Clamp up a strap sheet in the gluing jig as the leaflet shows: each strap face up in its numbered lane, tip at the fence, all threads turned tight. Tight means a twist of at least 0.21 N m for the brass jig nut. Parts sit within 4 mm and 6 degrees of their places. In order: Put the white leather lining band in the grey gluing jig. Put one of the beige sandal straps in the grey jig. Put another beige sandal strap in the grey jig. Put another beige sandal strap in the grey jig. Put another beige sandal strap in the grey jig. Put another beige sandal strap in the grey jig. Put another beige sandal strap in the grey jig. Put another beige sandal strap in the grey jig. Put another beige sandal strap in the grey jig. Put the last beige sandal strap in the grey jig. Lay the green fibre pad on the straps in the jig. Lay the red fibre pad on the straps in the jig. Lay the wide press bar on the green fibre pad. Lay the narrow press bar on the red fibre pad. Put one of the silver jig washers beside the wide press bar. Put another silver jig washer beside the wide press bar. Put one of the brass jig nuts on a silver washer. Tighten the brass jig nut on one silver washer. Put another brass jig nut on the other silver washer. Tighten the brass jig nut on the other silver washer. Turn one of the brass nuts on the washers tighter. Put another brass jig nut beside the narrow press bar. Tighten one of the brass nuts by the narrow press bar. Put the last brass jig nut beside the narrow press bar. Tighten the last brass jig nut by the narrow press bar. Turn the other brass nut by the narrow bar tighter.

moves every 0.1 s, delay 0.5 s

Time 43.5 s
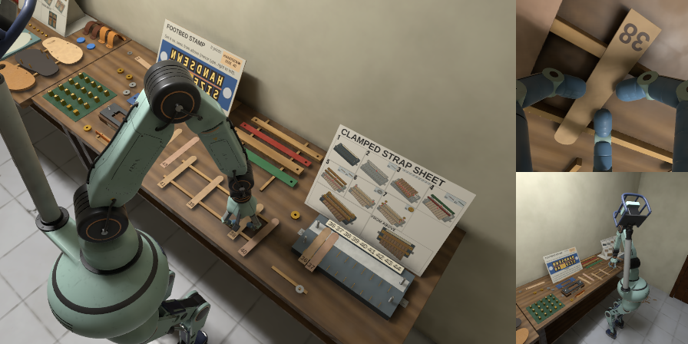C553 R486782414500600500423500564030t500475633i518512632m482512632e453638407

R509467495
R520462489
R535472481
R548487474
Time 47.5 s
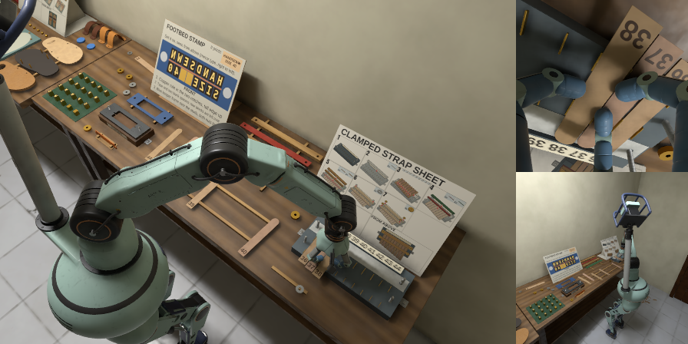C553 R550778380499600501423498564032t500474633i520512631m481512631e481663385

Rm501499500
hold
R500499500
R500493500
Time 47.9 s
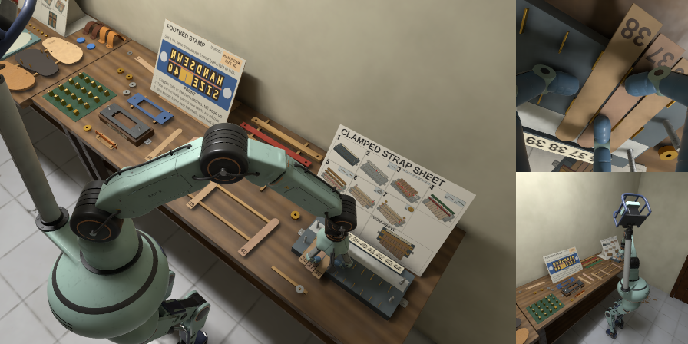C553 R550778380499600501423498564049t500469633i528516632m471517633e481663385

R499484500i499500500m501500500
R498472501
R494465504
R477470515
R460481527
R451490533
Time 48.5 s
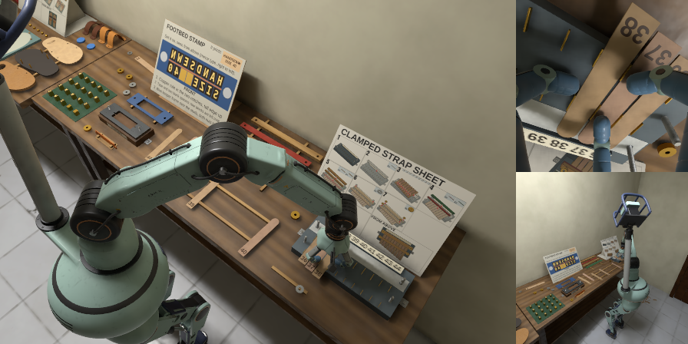C553 R550774380499600501423498564048t500469633i528516633m472516633e480661385

R448497533
R447500534
R448500534
R448500534
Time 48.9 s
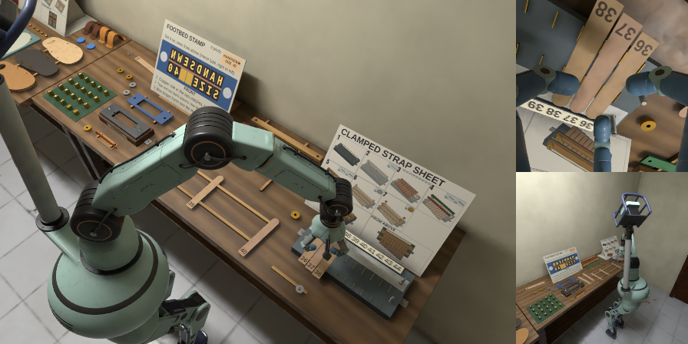C553 R540762386499600501423499564047t500469633i527516633m473516633e470648389

R448500534500500500500
R448500534
R448501533
R449501533
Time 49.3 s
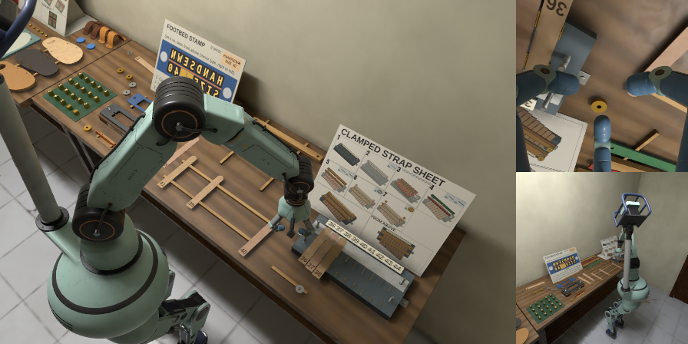C553 R518761401500600501423499564047t500469633i527516633m473516633e456637396

R448500534
R447500534
R449500534
R449501534
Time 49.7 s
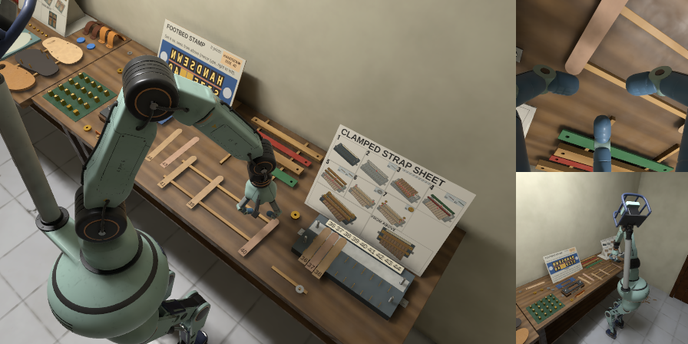C553 R495761416501600500424500564047t500469633i527516633m473516633e442630402

R450504533
R455515530
R465525524
R481528514
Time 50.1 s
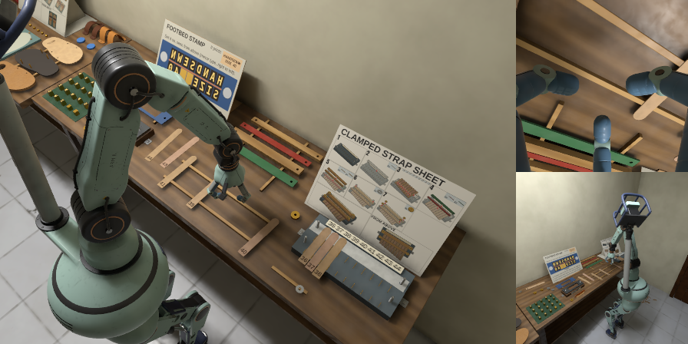C553 R472761430501600500423501564047t500469633i527516633m473516633e430626405

R494524505
R500514501
R500505500
hold
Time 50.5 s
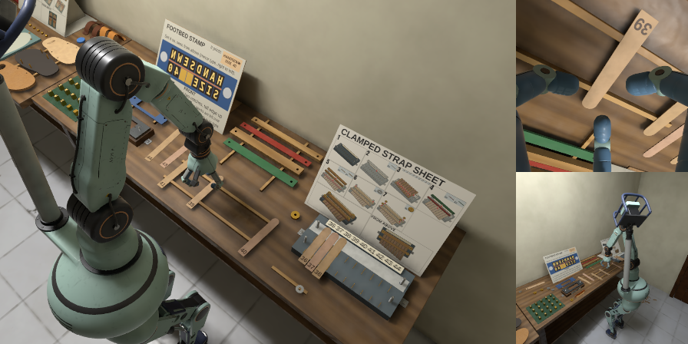C553 R453767443501600500423501564047t500469633i527516633m473516633e427627412

hold
R501506500
R500513500
R500517500
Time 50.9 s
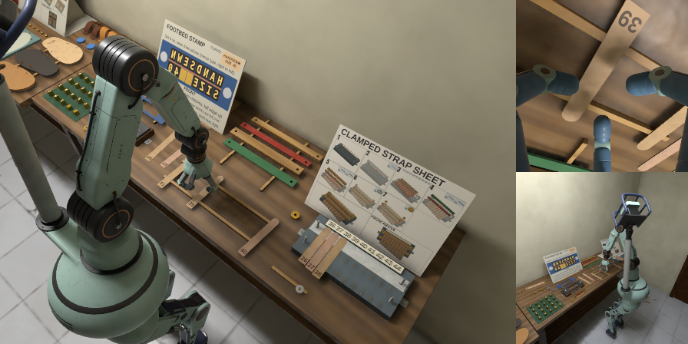C553 R451774444500600500423500564047t500469633i527516633m473516633e430630417

R500517500
R500513500
R500508500
R500504500
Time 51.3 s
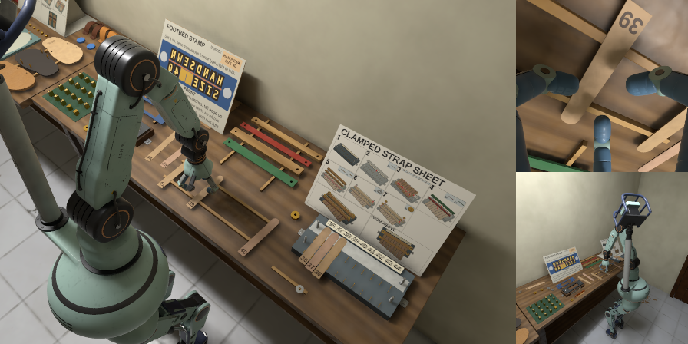C553 R451776444500600500423500564047t500469633i527516633m473516633e432632419

hold
hold
hold
Rt500511500i490494500m510494500
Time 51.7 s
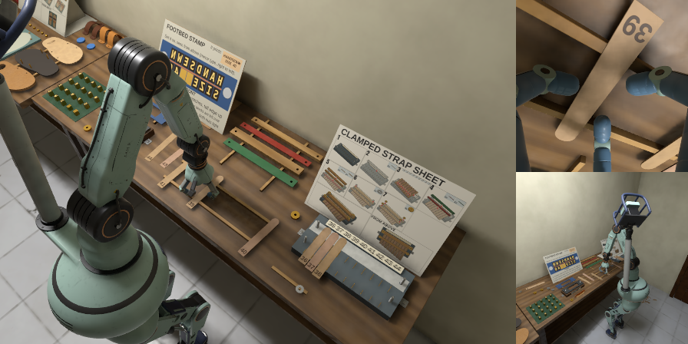C553 R451782444500600500423500564047t500469633i527516633m473516633e436636424

hold
Rt500507500i494496500m505497500
Rt500499499m501499499
Rt500501498i498498498m503497497
Rt500502498i497497497m504497497
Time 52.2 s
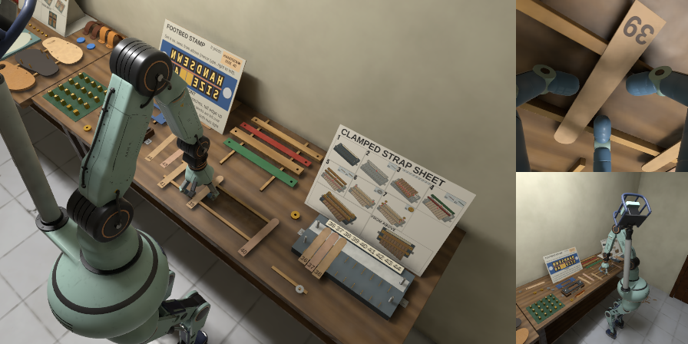C553 R451782444500600500423500564044t500471633i526516633m474515633e436636424

Rt500503499
hold
hold
R500496500
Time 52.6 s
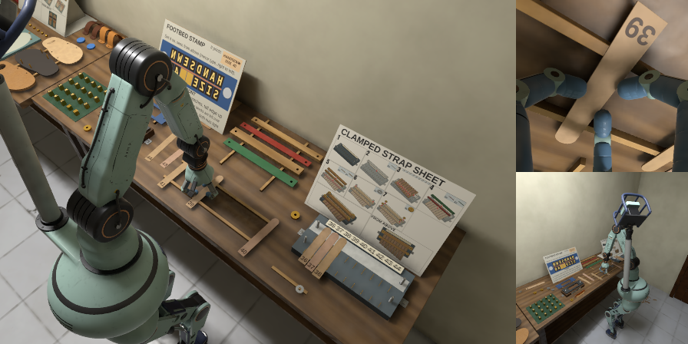C553 R451782444500600500423500564032t500475632i520512633m480512633e436636424

R500491500
R500489500
R500488500
R500484500
